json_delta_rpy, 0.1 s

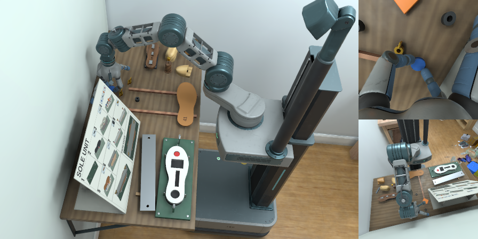R 664 -125 22, 0 0 -100, 87 -49 0, 25, tips 0 -22 158, 124 0 138, 0 22 158, -124 0 138. Base. Camera 364 986 1357, -1 -58 -81, -100 -7 7

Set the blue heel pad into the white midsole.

{"arm": {"grip": 0.08, "thumb": {"thumb_x": 0.0, "thumb_y": 2.1, "thumb_z": -1.0}, "index": {"index_x": -2.0, "index_y": 0.0, "index_z": 2.0}, "middle": {"middle_x": 0.0, "middle_y": -4.0, "middle_z": -2.0}, "ring": {"ring_x": 4.1, "ring_y": 0.0, "ring_z": 4.5}}}
